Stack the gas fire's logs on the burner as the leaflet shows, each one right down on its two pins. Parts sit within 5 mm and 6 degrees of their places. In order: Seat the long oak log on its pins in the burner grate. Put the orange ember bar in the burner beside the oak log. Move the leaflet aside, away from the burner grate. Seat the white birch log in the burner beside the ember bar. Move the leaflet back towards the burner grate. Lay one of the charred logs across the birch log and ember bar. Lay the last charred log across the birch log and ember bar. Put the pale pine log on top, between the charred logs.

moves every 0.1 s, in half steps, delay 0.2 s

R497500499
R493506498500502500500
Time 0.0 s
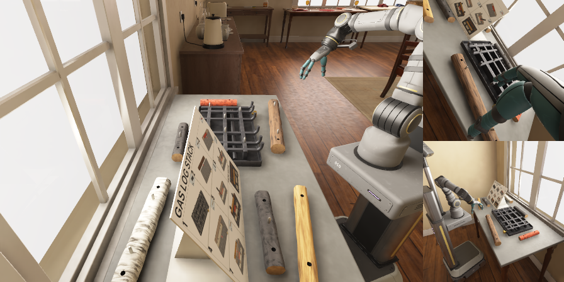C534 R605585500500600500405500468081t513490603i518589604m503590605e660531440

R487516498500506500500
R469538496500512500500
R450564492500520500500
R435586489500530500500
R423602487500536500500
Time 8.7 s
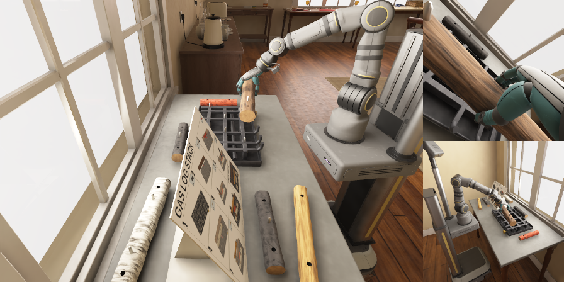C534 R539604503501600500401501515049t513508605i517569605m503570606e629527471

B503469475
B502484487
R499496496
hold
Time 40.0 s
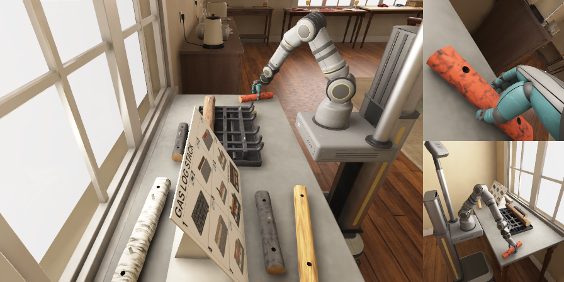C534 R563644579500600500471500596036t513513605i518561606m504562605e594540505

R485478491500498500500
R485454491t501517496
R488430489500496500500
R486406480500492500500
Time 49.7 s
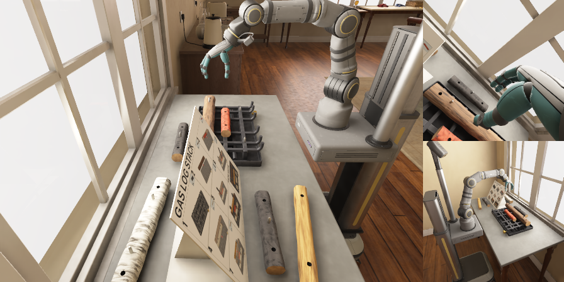C534 R504570457500600500400500502057t512504605i517573605m503574605e606531474

Re504458499
Re502452499
Re501448498
R499500502e499448498
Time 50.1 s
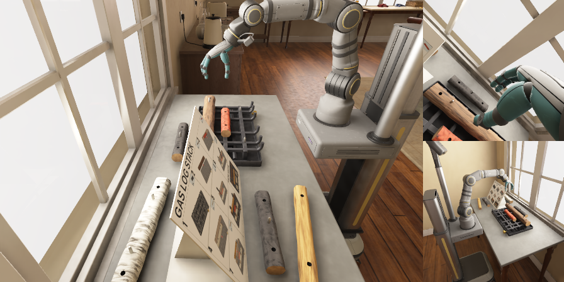C534 R504570457500600500400500502057t512504605i517573605m503574605e607526473

Re497448497
Re497450497
Re497454497
Re497460497
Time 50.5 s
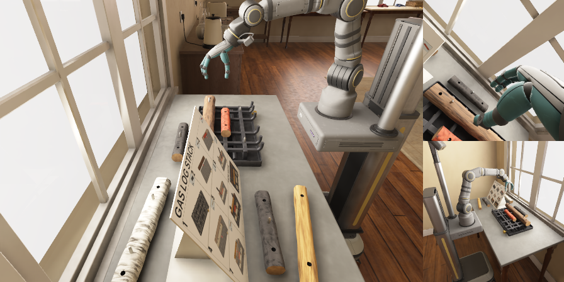C534 R504570457500600500400500502057t512504605i517573605m503574605e607517473

R500498500e497468497
Re497476497
hold
R499498502
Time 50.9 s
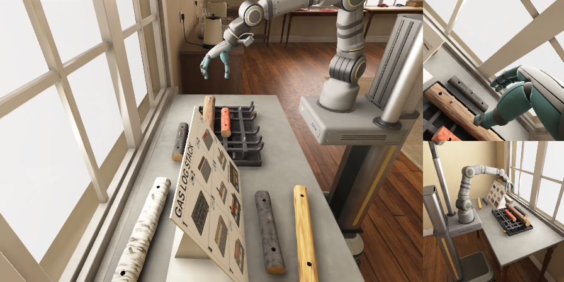C534 R504570457500600500400500502057t512504605i517573605m503574605e606509472

hold
hold
R501498502
hold
hold
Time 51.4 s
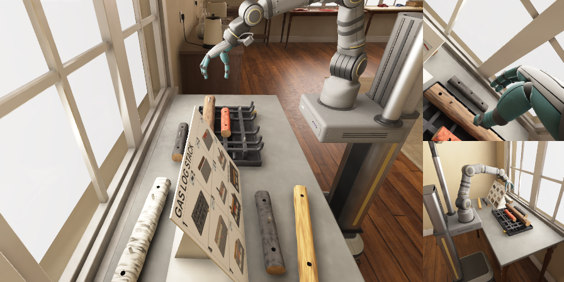C534 R504570457500600500400500502057t512504605i517573605m503574605e606509472

B500502500
B501508500
B503518500
B506529500
B508540499
B509549499
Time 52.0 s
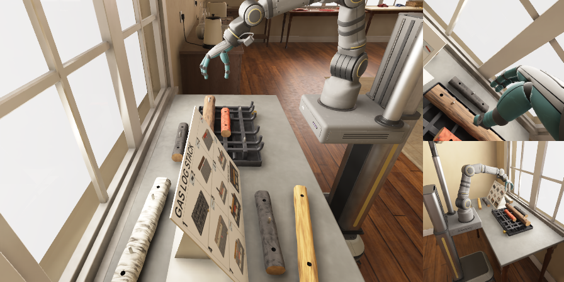C534 R503570453500600500400500502057t512504605i517573605m503574605e605509466

B510557499
B512563500
B513568499
B513571499
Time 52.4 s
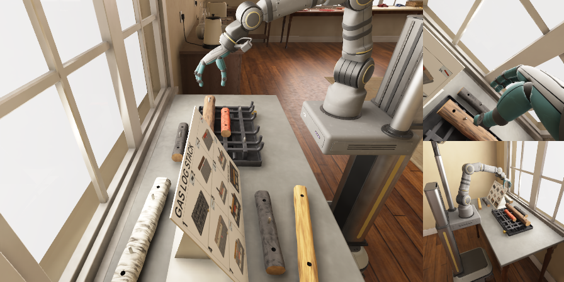C534 R499570436500600500400500502057t512504605i517573605m503574605e602509451

B513572499
B513570500
B513567499
B512562499
